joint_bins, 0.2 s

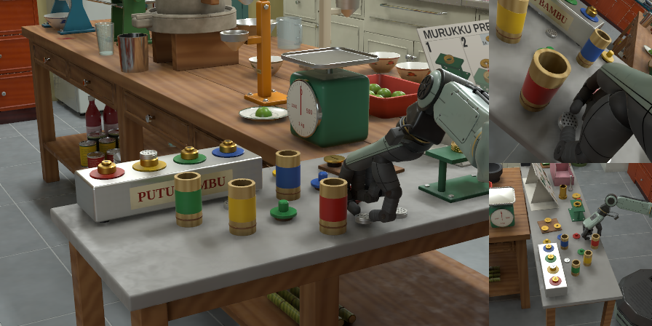R joints 45 -1 96 26 -67 -35, 472 -243 6, 2 10 -99, 98 -20 0, 13, tips 23 33 128, 24 76 131, 8 52 86, -13 49 77. Torso joints 735. Camera -219 866 520, 62 -72 -30, -76 -65 -2

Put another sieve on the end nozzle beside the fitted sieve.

128 129 135 127 121 132 0 128 129 128 128 127 127 128 128 126 128 128 127 128
